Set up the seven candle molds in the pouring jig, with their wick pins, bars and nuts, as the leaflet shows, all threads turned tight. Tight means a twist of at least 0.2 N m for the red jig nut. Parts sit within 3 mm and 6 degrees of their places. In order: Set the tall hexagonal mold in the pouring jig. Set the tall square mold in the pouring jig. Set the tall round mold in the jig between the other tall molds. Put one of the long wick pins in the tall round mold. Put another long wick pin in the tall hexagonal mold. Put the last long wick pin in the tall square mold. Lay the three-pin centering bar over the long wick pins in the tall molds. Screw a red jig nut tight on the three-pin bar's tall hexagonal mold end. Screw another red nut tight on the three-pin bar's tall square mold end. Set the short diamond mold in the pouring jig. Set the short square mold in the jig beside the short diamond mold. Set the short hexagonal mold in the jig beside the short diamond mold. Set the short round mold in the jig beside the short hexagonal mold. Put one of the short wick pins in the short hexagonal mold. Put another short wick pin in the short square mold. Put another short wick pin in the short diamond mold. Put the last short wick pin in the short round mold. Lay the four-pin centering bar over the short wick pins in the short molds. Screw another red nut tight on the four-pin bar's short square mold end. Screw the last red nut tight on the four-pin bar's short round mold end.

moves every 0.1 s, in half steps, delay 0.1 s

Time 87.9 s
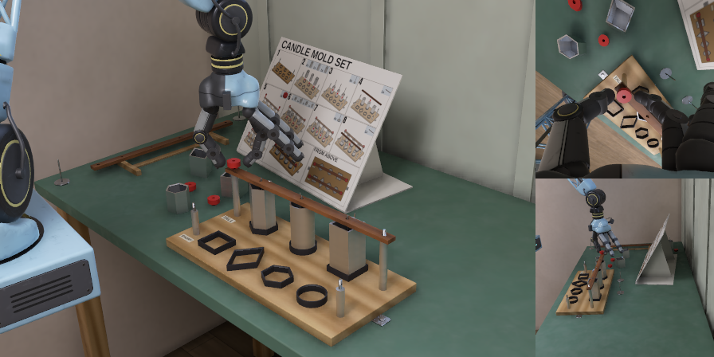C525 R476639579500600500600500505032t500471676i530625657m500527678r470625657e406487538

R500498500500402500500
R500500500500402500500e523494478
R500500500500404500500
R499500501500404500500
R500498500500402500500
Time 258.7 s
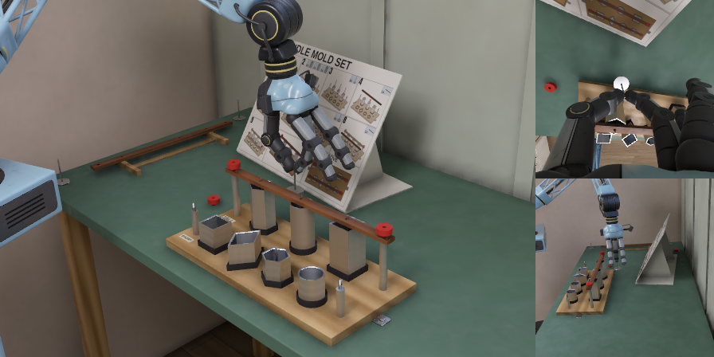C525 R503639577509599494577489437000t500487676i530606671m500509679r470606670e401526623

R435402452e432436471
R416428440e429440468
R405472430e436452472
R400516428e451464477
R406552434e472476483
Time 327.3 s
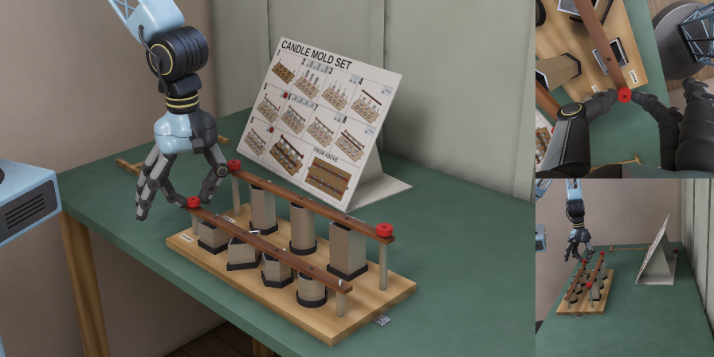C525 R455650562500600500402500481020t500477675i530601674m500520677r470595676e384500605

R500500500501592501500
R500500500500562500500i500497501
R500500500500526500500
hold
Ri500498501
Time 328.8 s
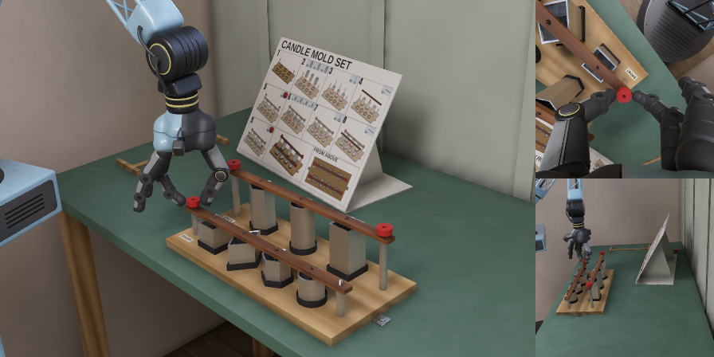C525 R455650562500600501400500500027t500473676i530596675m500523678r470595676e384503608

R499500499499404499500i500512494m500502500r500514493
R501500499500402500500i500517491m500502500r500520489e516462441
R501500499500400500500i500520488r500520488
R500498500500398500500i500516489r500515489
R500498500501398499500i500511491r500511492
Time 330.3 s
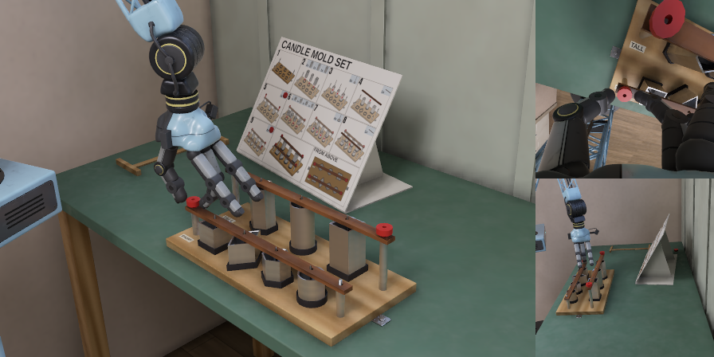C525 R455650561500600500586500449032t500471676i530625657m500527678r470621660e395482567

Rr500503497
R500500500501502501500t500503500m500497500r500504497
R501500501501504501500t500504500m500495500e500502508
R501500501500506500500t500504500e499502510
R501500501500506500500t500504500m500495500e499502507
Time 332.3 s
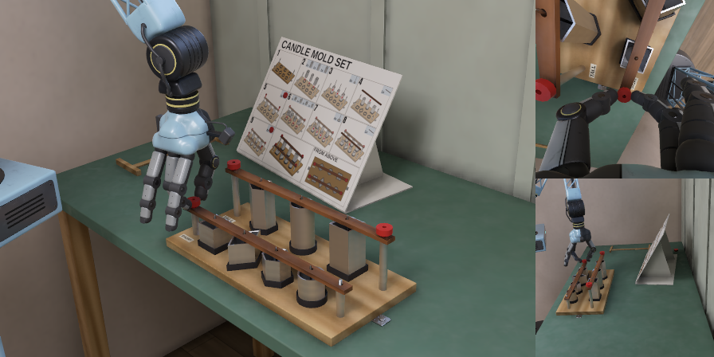C525 R455650561500600501436501423021t500476675i530599675m500520678r470599675e388491591

R499500501499600501500e481546572
R499500501500598500500
R499500501501596501500
R499500501501594501500t500514495i500498500m500479491r500499500e486550560
R499500501500588500500
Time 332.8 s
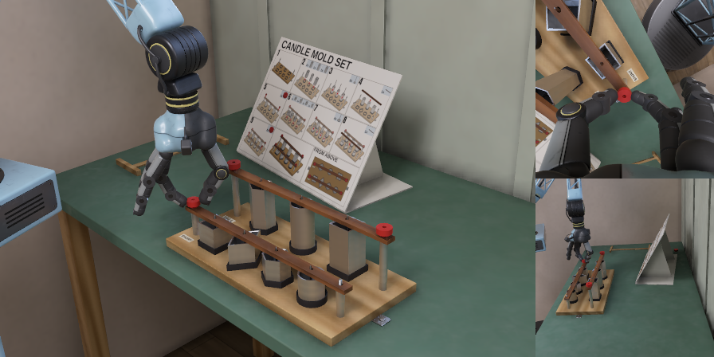C525 R455650562500600501400500503021t500476675i530599675m500520678r470598675e384502608

R499500501500556500500i500498501r500498500
Ri500498501r500497501
hold
hold
Rt500507497m500489496r500499500
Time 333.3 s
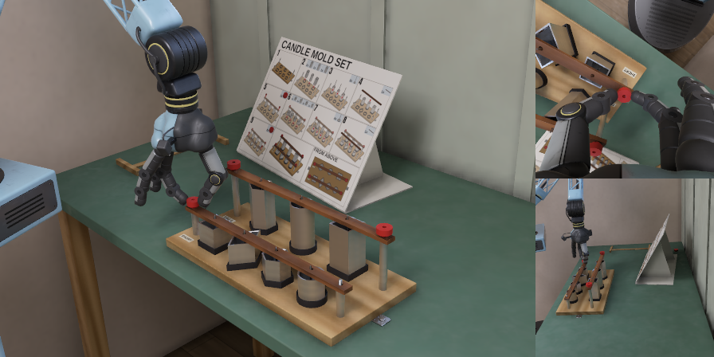C525 R455650562500600500407500536021t500476675i530595676m500520677r470595676e382509615

R501500501500494500500t500501500i500501500m500500501r500501500
R501500501500492500500t500499500m500501500
R500498500500488500500
R500500500499458501500t500499500m500500499
R500500500500426500500t500499500m500501500
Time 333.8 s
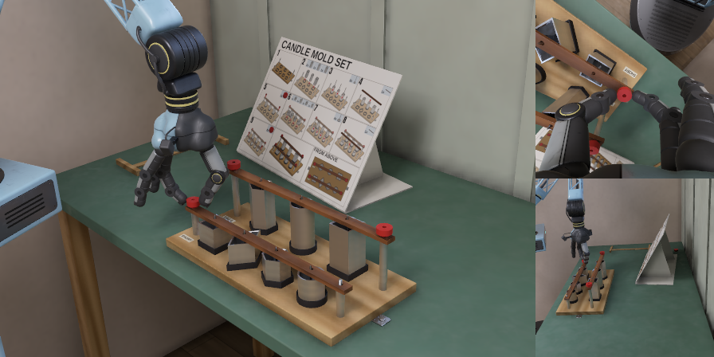C525 R455650562500600500404500528025t500474676i530596676m500522678r470596676e382508614

R501498499500408500500t500497500m500503500
R500498497500404500500
R499500499500402500500t500498500i500512493m500503500r500512493
R500500500500400500500i500520488r500517490
R500498500500398497500i500520487m500502500r500516490
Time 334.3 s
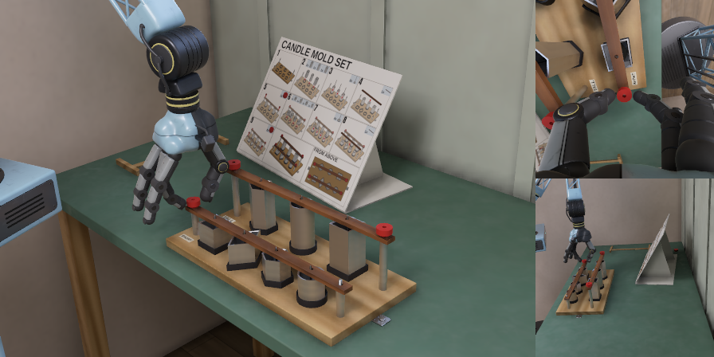C525 R455650562499600500416500446030t500472676i530602673m500525678r470601673e386497600

R500498500500398497500i500516489r500515489
R500500500500400500500i500510492r500512491
R500500500500398500500i500506495
R501500501500394500500i500503497r500505496e514478445
R500498500500394500500i500502498r500503497
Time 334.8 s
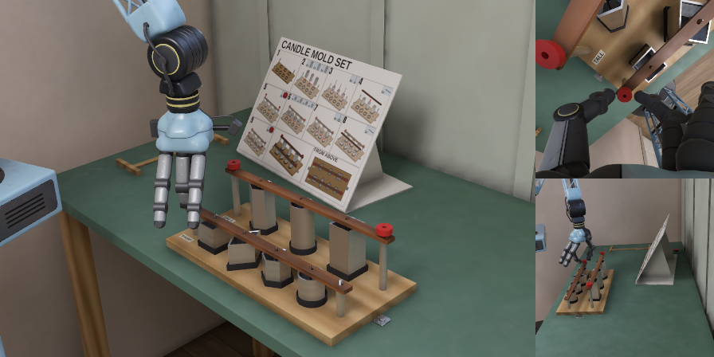C525 R455650562500600500495500400032t500471676i530623659m500527678r470622659e390487583

R500500500499394499500
R500500500501394499500i500501499r500502499
R500500500500396500500
R501498501500422500500
R501498501500464500500
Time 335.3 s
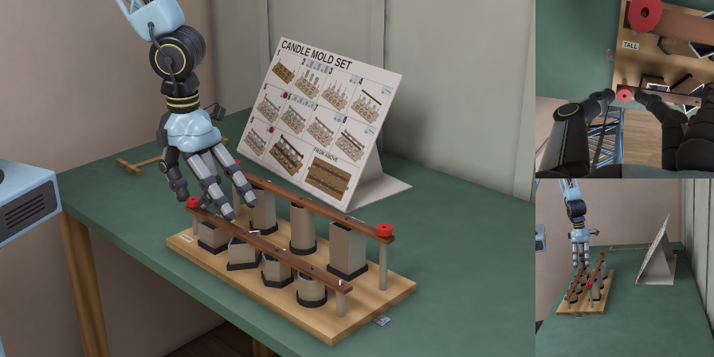C525 R455650562500600500579500439032t500471676i530624657m500527678r470626656e394483570

R500500500500492500500
hold
hold
R499500499t500504500m500497500
R500500497500504500500t500505500m500495500
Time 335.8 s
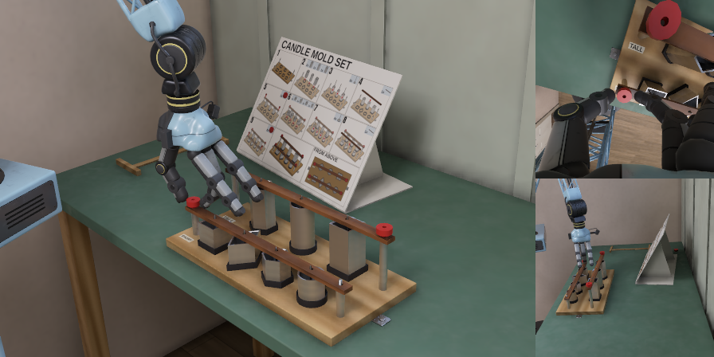C525 R456650562500600500584500446032t500471676i530624657m500527678r470625657e395482568

R500500497500506500500
R499500499500506500500t500501500m500495500
R500500500500506500500t500502499i500500501m500498499
R500500500500506500500t500507498i500495504m500491497r500497503
R500500500500506500500t500512495i500493506m500483493r500493506
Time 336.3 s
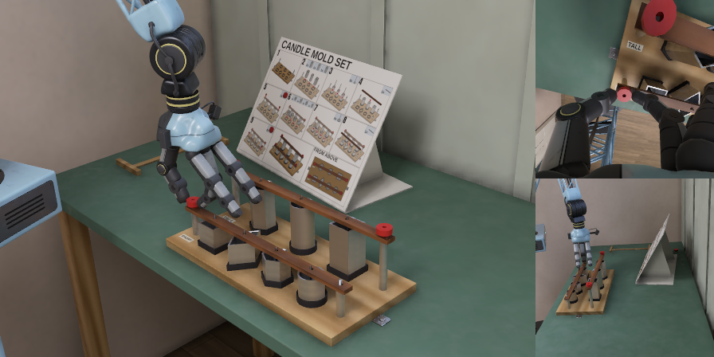C525 R455650562500600500581500442023t500475676i530625656m500521678r470625657e395482568

R500500500500506500500t500514495i500490508m500481492r500491508
R500500500500530500500t500515495i500494505m500480492r500492506
R500500500500570500500t500515495i500496503m500479492r500492506
R500500500500596500500t500516494i500498501m500478491r500493505e485514546
R500500500500604500500i500498502
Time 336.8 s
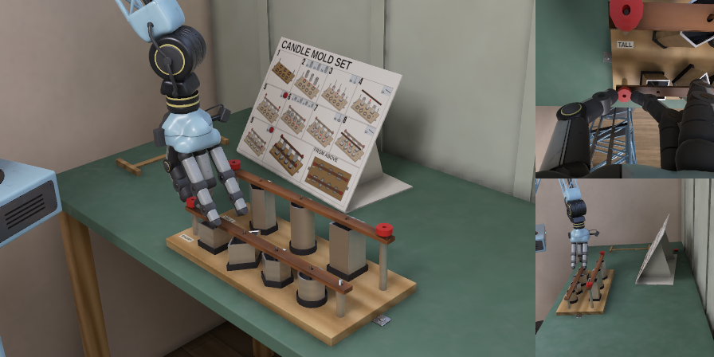C525 R455650562500600500556500417019t500477675i530611669m500520677r470610669e394483571

R499500499500606500500i500498501
R499500499500606500500t500515495i500497502r500501499
R500500500500604500500i500499501m500479491e483526563
R500500500500604500500
R500500500500604500500
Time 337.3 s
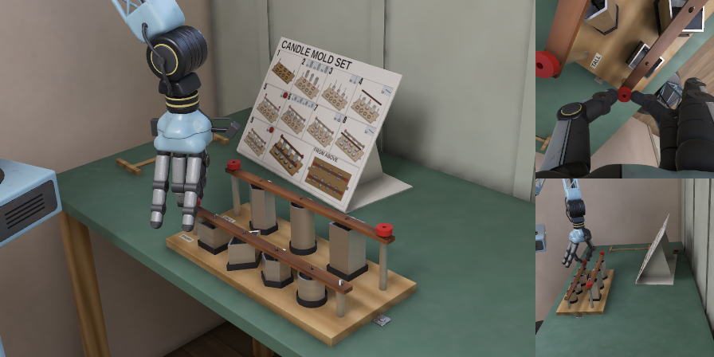C525 R455650562500600500464500407019t500477675i530606672m500519677r470603673e389489586

R499500499501602501500
R499500499501600501500e481544569
R500500500499598501500t500514495m500480492
R500500500499596501500
R500500500500594500500
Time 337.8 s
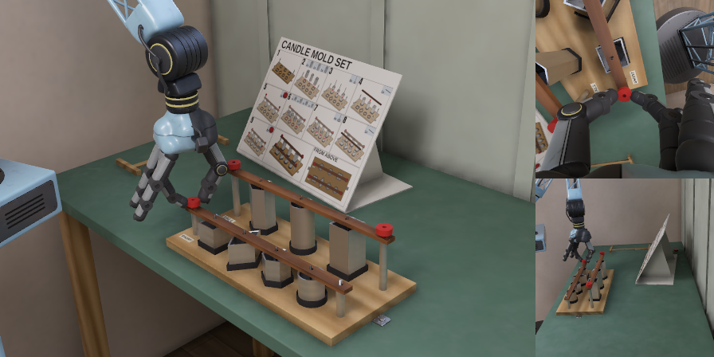C525 R455650562500600500404500474019t500477675i530608670m500520677r470603674e384499603

R500500500501592501500
R500500500500578500500m500481492
R500500500499544501500
hold
Rt500513495m500482493
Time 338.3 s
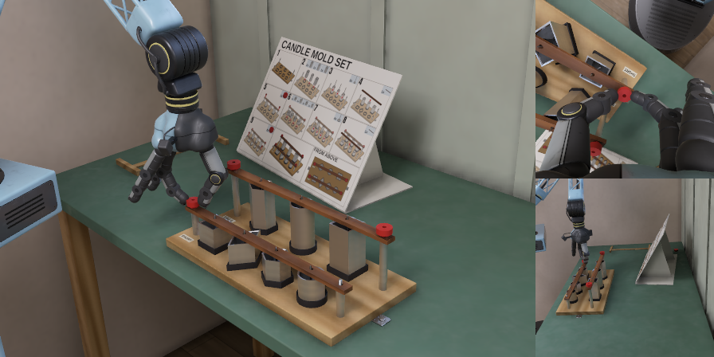C525 R455650562500600500406500535019t500477675i530608670m500520677r470603674e381509615

hold
Rt500508497m500489496r500503498
R499500499500496500500t500501500m500498500r500501500
R499500499500494500500t500499500m500501500
R499500499500494500500
R500500500500482500500t500500499r500501500
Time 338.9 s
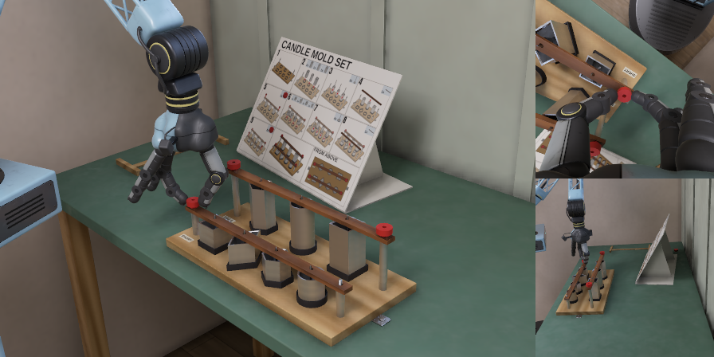C525 R455650562500600500406500533022t500475676i530608670m500521678r470602674e382509615

R500498500500448500500t500499500m500501500
R499498499500420500500t500497500i500502499m500504500r500502499
R500498497500406500500t500497500m500504500e514454445
R500500500500404500500t500497500
R501500501501402499500t500499500i500504497r500506496
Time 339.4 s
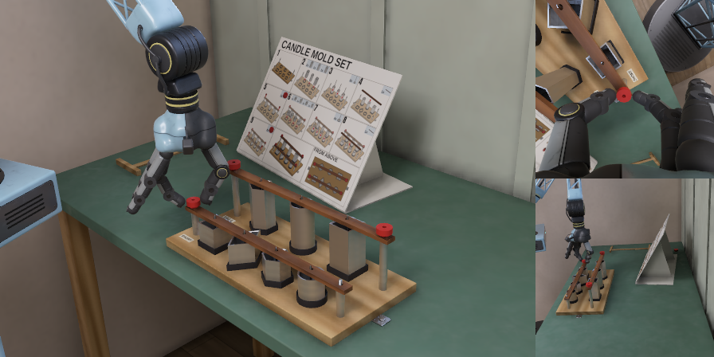C525 R455650561500600500402500482029t500473676i530609669m500525678r470604673e384501606

R500500500501400499500i500510492r500508494
R500498497500400500500i500508494m500501500r500514489
R501498499499400499500i500508494r500511492
R501498501499400499500
R500498500500396500500i500510491
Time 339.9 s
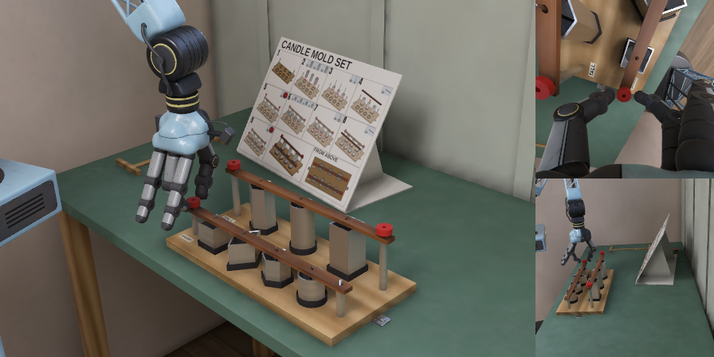C525 R455650561500600500455500411032t500471676i530614666m500526678r470613667e389490589

R500500500500394500500i500508493r500505496
R501500499501396499500i500505496r500505495e516480447
R500500500501396499500i500505496r500505495
R499500501500394500500i500504496r500505496
R501500499500398500500r500503497
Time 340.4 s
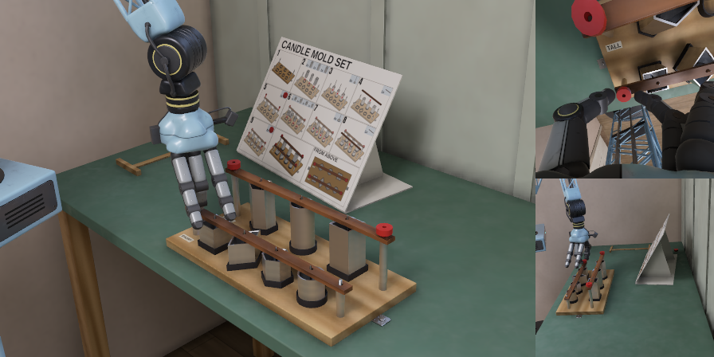C525 R455650562500600500547500412032t500471676i530622659m500527678r470619662e393484574

R500500500500434500500i500503497
R500498500500474500500i500503497r500505496
Rr500503497
R500500500500502500500
Rt500501500r500505495
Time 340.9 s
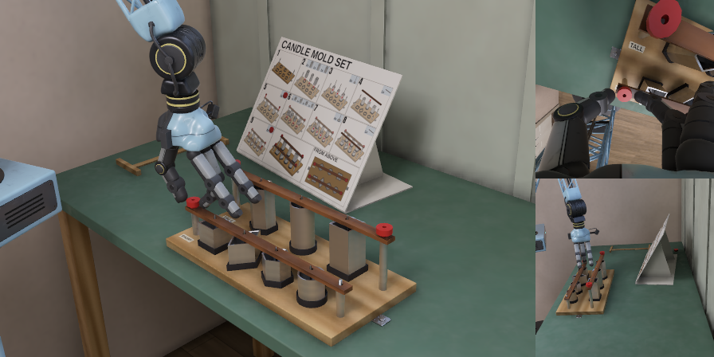C525 R455650562500600500584500446032t500471676i530621660m500527678r470620662e395482568

R500502500500504500500t500505500m500496500
R500502500500504500500
R500500500500506500500t500505500
R500500500500506500500t500500501m500496500
R500500500500506500500t500501500m500499500r500506495
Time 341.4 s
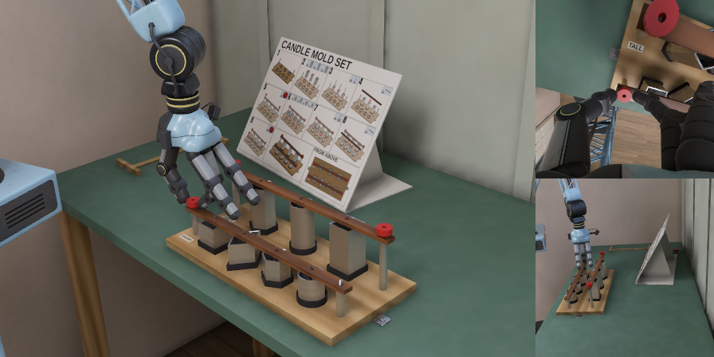C525 R455650562500600500582500443025t500475676i530621661m500523678r470619662e395482569

R500500500500506500500t500506498i500502498m500492498r500504497
R500500500500506500500t500512496i500498501m500485495r500499501
R500500500500510500500t500515494i500495504m500481492r500493506
R500500500500542500500t500513495i500494505r500491507
R500500500500582500500t500514495i500495503m500481493r500491507
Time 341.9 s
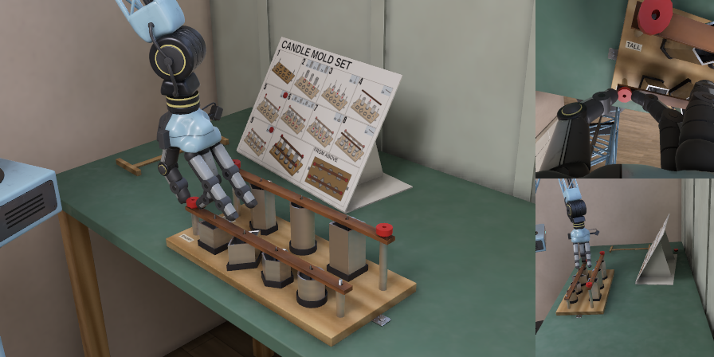C525 R455650562500600500578500438020t500477676i530615665m500520677r470619662e395483569

R500500500500604500500t500515495i500497502m500480493r500493505
R500500500500608500500i500497502m500480492r500494504
R500500500500608500500i500494504r500497502
R499500499500606500500t500514495i500495503m500481493r500497502e480526563
R499500499501604501500t500513495m500482493r500496502
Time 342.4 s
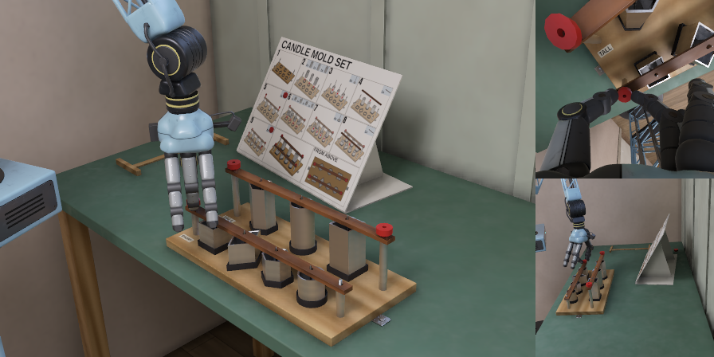C525 R455650562500600500502500400020t500477676i530608670m500520677r470608670e391487581

R499500499501602501500i500498501m500483494r500497502
R500500500500600500500t500512496i500497501r500497501
R499500499499598501500i500497502r500497502
R499500499499598501500i500496502e482546570
R500500500501598501500i500496502m500484494r500497502
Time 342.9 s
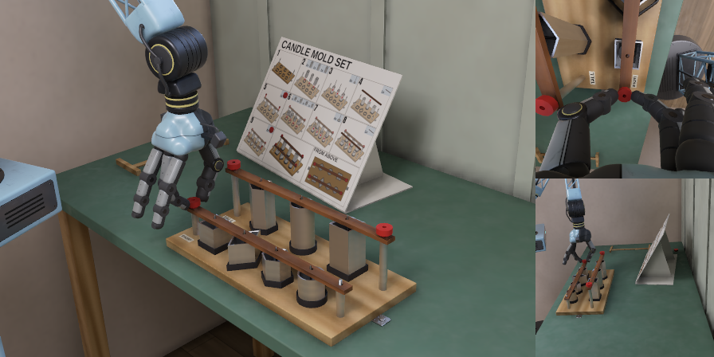C525 R455650562500600500421500439020t500477676i530602673m500520677r470603673e386495597

R500500500500598500500t500512496i500498501m500485494r500499500
R499500499500596500500t500511496i500498500r500501499
R500500500499588501500i500498500m500486495r500500499e487550556
R499500499501556501500i500498501r500498501
Ri500497501r500496502
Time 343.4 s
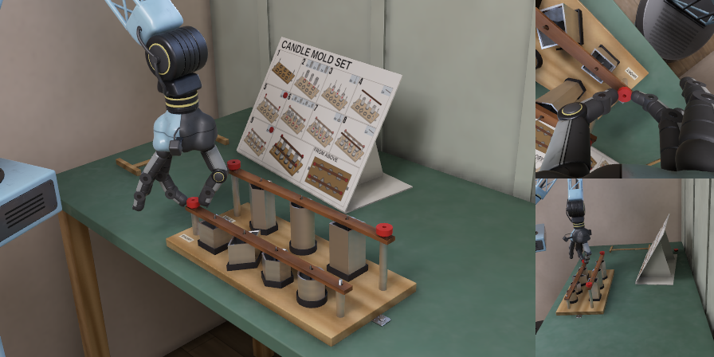C525 R455650562500600500403500522020t500477676i530597675m500520677r470602673e382507613

R499500499500502500500r500495502
hold
hold
R499500499500496500500t500508497m500489496r500499501
R500498500500494500500t500503499m500496499r500501500
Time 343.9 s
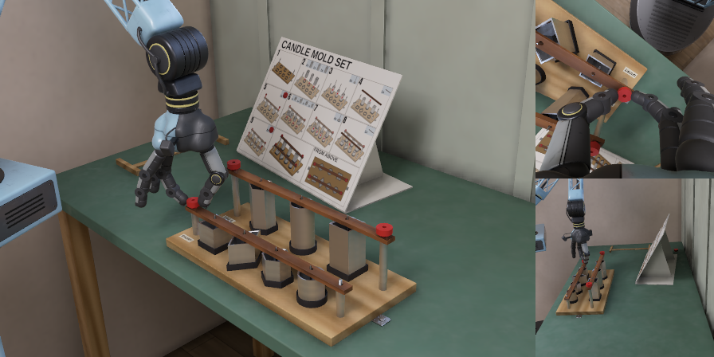C525 R455650562500600500405500531020t500477676i530594676m500520677r470596676e382509615

R500498500500494500500t500499500m500501500
R500498500500488500500
R497498500500458500500t500499500
R499498499500426500500t500499500m500501500
R500500500500408500500t500497500m500503500e512458448
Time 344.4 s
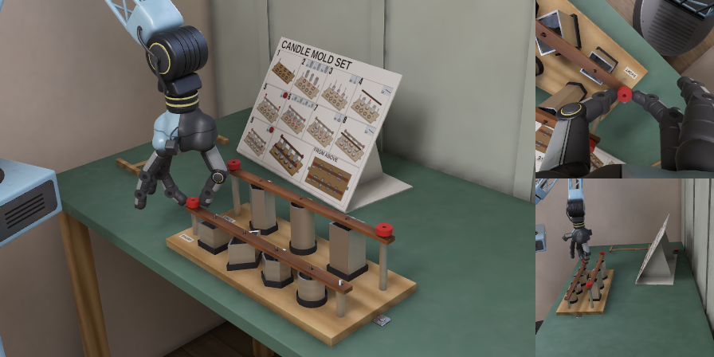C525 R455650562500600500401500516023t500475676i530594676m500522678r470597676e382506612

R501500501500404500500t500496500m500504500
R500500500500404500500
R500498497500404500500i500509496r500508496
R501498499499402499500i500516491m500501500r500516491
R499498501500398497500i500517491m500501500r500516490
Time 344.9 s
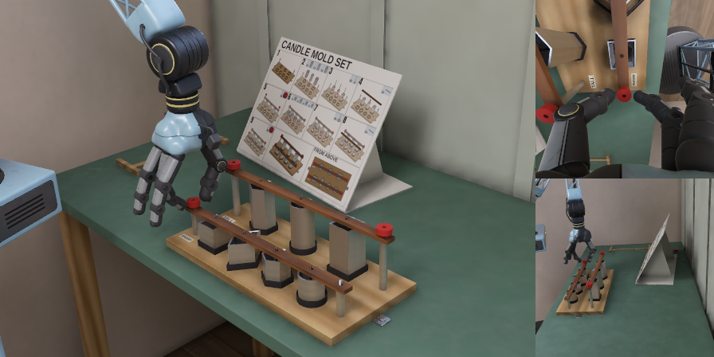C525 R455650561499600500424500435031t500471676i530596675m500525678r470598675e386495597

R499500501501396499500i500516490r500514490
R501500499500398500500i500513491r500512490
R503500500500398500500i500511491r500510492
R500500500500396500500r500507494e515480451
R501498499500396500500
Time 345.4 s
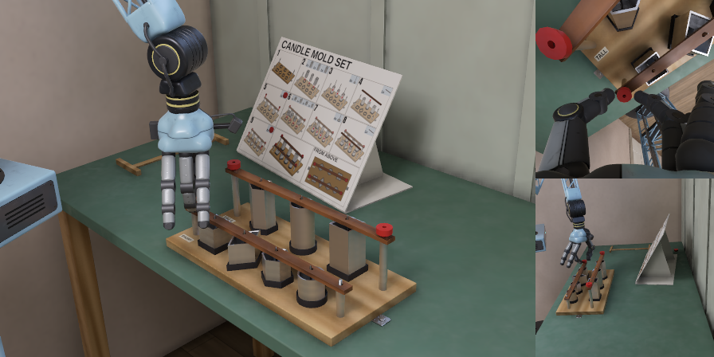C525 R455650562500600500508500400033t500471676i530620661m500526678r470621660e391486580

R500500500500398500500
R500500500500400500500i500501499
R500500500500432500500
R500500500500472500500
hold
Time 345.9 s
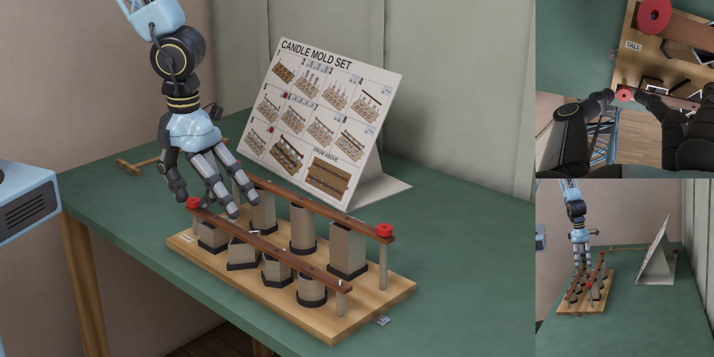C525 R456650561500600500581500441033t500471676i530624657m500526678r470624657e395483569

R500500500
Rt500502499
Rt500505499m500496500
R500500500501504499500t500505500
R500500500501506499500t500505500m500496500
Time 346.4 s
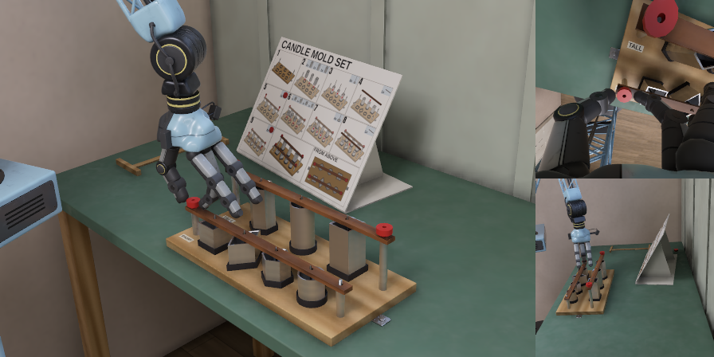C525 R456650562500600500582500443028t500473676i530625657m500525678r470624657e395483569

R499500499500506500500t500499500m500496500
R500500500500506500500t500503499i500499501m500496499r500499501
R500500500500506500500t500509497i500494505m500487495r500496504
R500500500500506500500t500515494i500493506m500479491r500493506
R500500500500508500500t500515494i500492506m500478491r500492506
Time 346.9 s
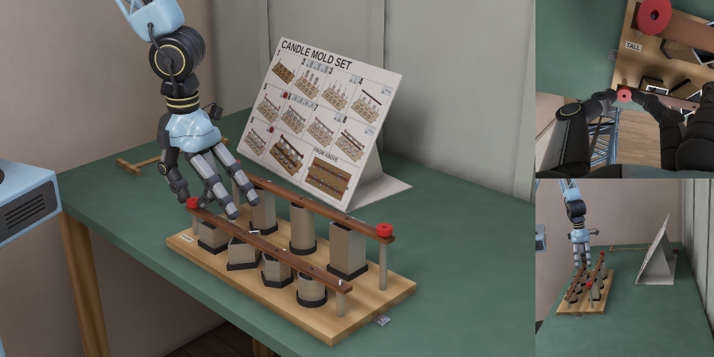C525 R455650562500600500579500438022t500476675i530621659m500521677r470622659e395483569

R500500500500538500500t500516494i500492506m500477491r500492506
R500498500500576500500t500515495i500492506m500478491r500492506
R500500500500600500500i500492505r500492505
R499500499500604500500i500492505r500492505
R499500499501604501500i500492505r500492505e482522562
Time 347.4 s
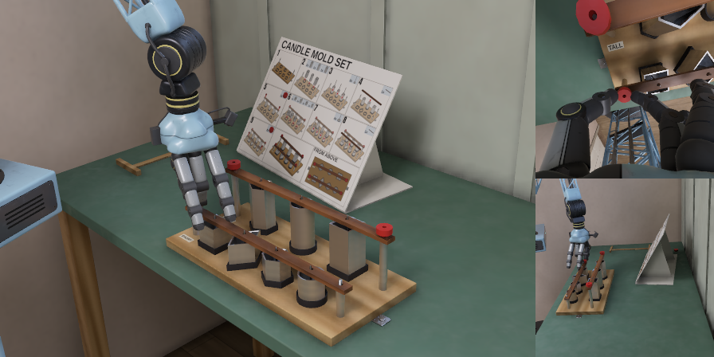C525 R455650562500600500533500405020t500477675i530609668m500520677r470609668e393485575

R499500499500604503500i500492505r500492505
R499500501499604501500i500492504r500492505
R499500501500604500500i500493504r500492504
R499500501500604500500i500494503
R499500501499602501500
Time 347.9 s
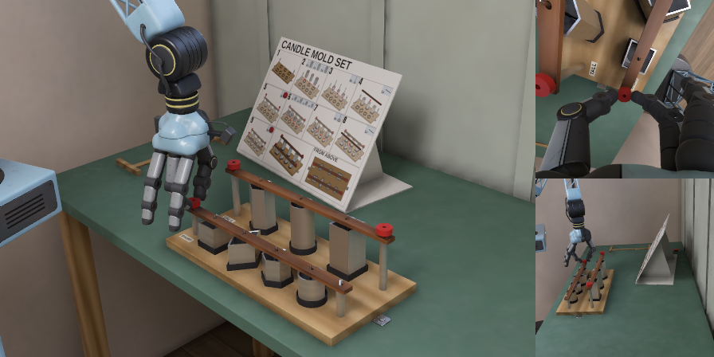C525 R455650562500600501441501419020t500477675i530598675m500520677r470598675e388492591

R499500501499598501500
R499500501500594500500
R500500500501594501500
R499500501501594501500
R499500501500580500500e488544552
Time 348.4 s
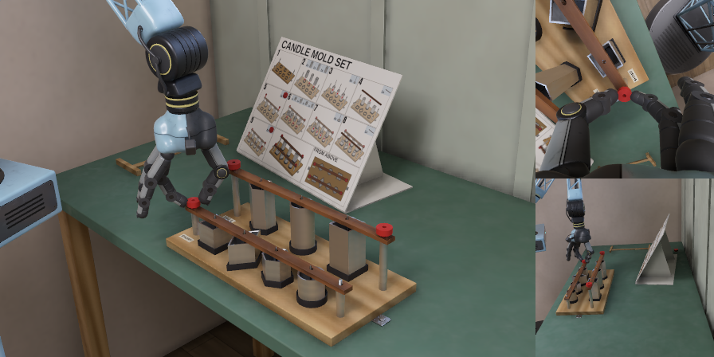C525 R455650562500600500400500495019t500477675i530595676m500520677r470596676e384502607

R499500501500544500500
R499500501500514500500
hold
hold
R500500500499496501500t500509497m500487495r500499500
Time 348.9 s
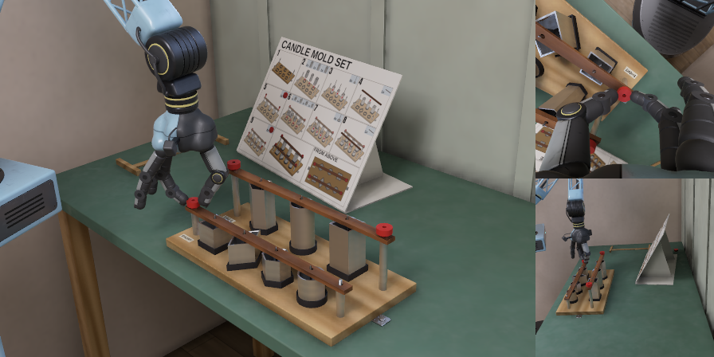C525 R455650562501600500403501524019t500477675i530595676m500519677r470596676e382508614

R500498500500494500500t500502499m500498499r500499500
R500498500500494500500t500499500m500501500r500501500
R499498499501488501500r500501500
R499498499500456500500t500499500
R500498497500424500500m500501500
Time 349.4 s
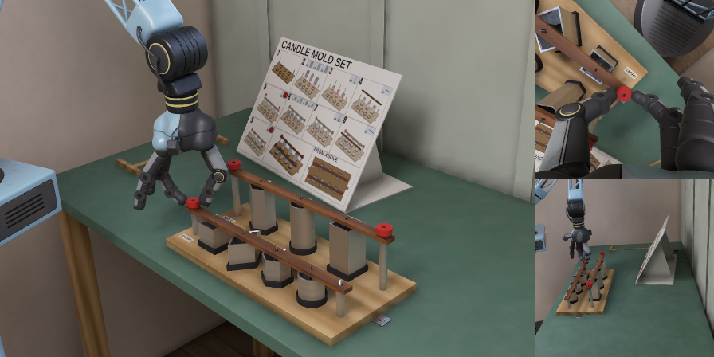C525 R455650562500600500401500516023t500474676i530595676m500521677r470596676e382507613

R500498497500408500500t500497500m500503500
R503500500499404499500
R501500501499404499500
R500498500500402500500i500514492m500502500r500514492
R501498499500400500500i500519489m500502500r500518489
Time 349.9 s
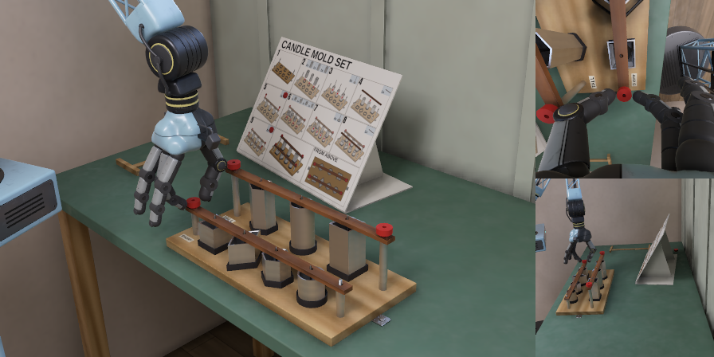C525 R455650562500600500423500436029t500472676i530596676m500524677r470596676e386496599

R501500499501398499500i500523486m500502501r500522486
R500500500500396497500i500516488r500516489
R500498500499396499500i500510492r500510492
R500498500499396499500i500506495r500505496e513480450
R500500500500396500500r500502498
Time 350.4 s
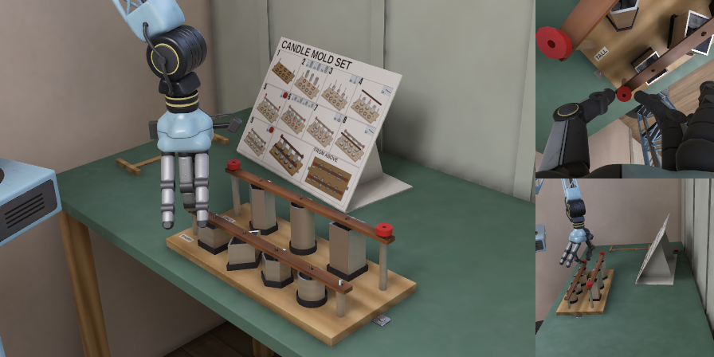C525 R455650562500600500508500400032t500471676i530622659m500526678r470622660e391487582

R500502500500396500500r500505496
R501500499500396500500
R500500500500420500500r500502498
R500500500500460500500
hold
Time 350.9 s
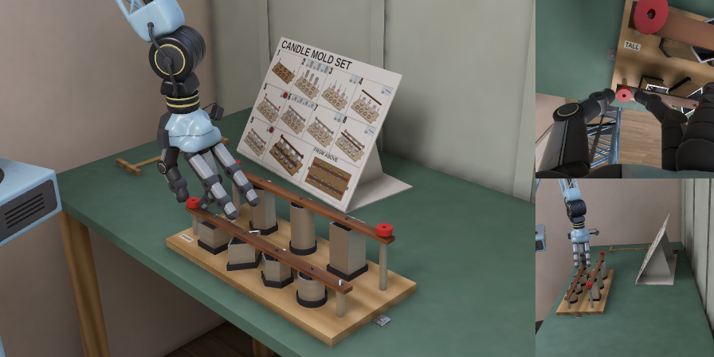C525 R455650562500600500580500439032t500471676i530624657m500526678r470625657e395483570

hold
hold
R500500500500504500500t500503500m500496500
R500500500500506500500t500504500m500495500
R500500500500506500500t500504500m500495500
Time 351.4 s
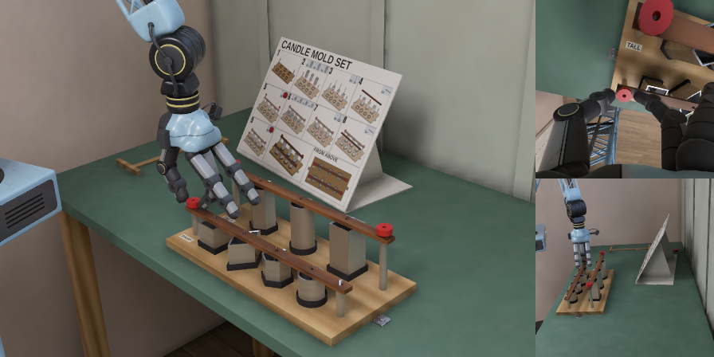C525 R455650562500600500579500439029t500473676i530624657m500525678r470625657e395483569

R500500500500504500500t500504500m500496500
R500500500500504500500t500502499m500495498
R500500500500506500500t500508497i500496503m500486495r500495504
R500500500500506500500t500513495i500493506m500478491r500493506
R500500500500512500500t500515495i500493506m500476490r500493506
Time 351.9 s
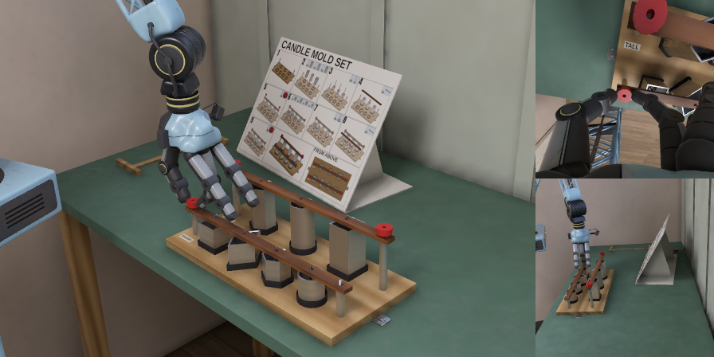C525 R455650562500600500576500435022t500475675i530622659m500521678r470622659e395483570

R500500500500546500500t500515495i500492506m500476490r500492506
R500500500500584500500t500515495i500492506r500492506
R500500500500602500500i500492506r500492506
R497500500501606501500i500492505r500492505e480522558
R499500499501606501500i500492505m500477490r500492505
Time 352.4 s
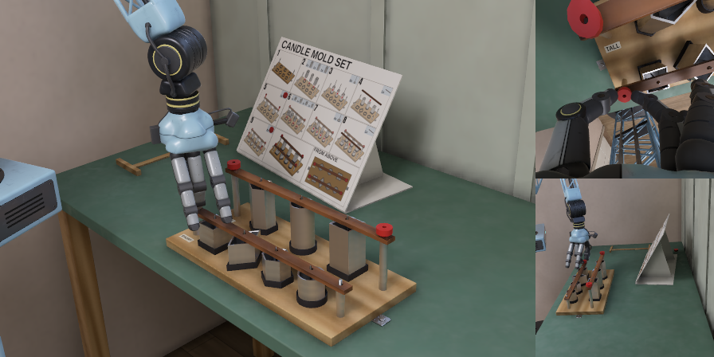C525 R455650562500600500525500403021t500476675i530611668m500520678r470611668e393485576

R499500501500606500500i500494504m500478491r500493504
R499500501499602501500t500514495i500493504r500493504
R499500501499600501500i500496502r500494503
R500500500500600500500
R500500500500600500500i500498501m500478491r500496502
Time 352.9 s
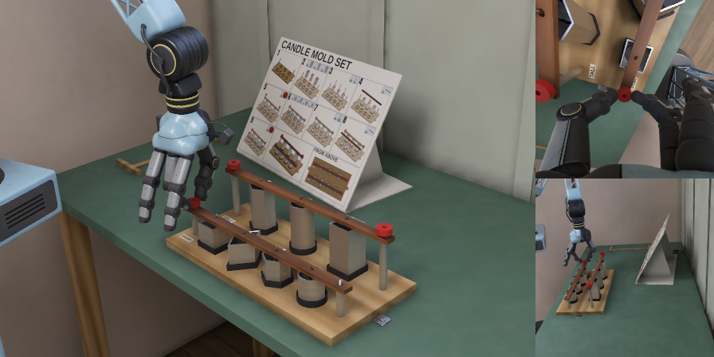C525 R455650562500600500436500423021t500476675i530601674m500520678r470600674e388492593

R499500501500598500500
R499500501500598500500e482548567
R500500500501596501500
R500500500501592501500
R500500500501576501500
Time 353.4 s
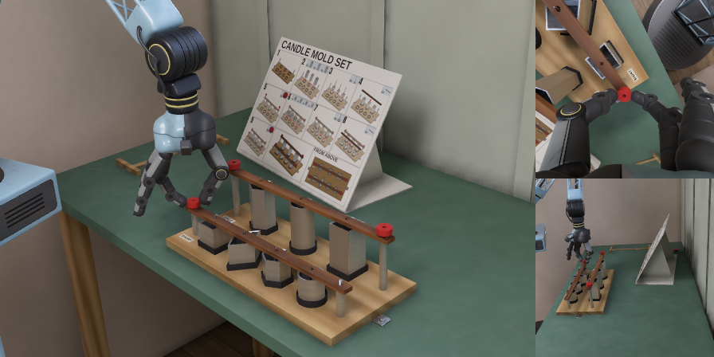C525 R455650562500600500400500503021t500476675i530599675m500520678r470597676e383503609

R500500500500542500500
R500500500499514501500
Ri500499500m500479492r500499500
Rt500513496m500480492
Rt500508498m500488496
